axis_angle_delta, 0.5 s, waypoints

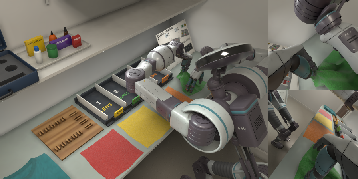R 444 -372 36, 0 -9 -100, 3 100 -9, 102, tips 22 -1 153, 30 118 155, 6 123 155. L 583 -429 87, -1 -2 -100, 5 100 -2, 0, tips 19 -47 154, 30 -62 155, 5 -62 155. Base. Camera -192 963 1131, 53 -57 -63, -72 -69 2

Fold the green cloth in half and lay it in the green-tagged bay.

right position: -0.4 -1.6 0.1; rotation: 0.98 -0.07 -0.21 5.2; gripper: 8.1; thumb: 0.0 0.8 0.0; index: 0.0 -1.0 0.0; middle: 0.0 -1.4 0.0
left position: 0.0 -0.1 0.0; thumb: 0.6 -3.1 -1.2; index: -0.2 1.8 -0.8; middle: 0.2 1.0 -0.5
base: 0.0 0.0 0.0
